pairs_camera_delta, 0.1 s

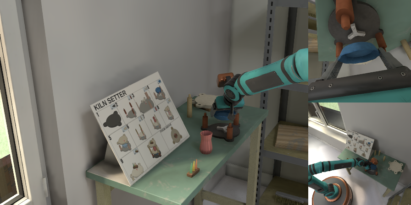R 304 44 1742, -8 46 89, -99 8 -13, 95. Camera 789, -3 -93 -37

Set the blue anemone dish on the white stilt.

position x=-2 y=+20 z=+5 rotation rx=-0.2 ry=+0.1 rz=+0.0 grip=-10
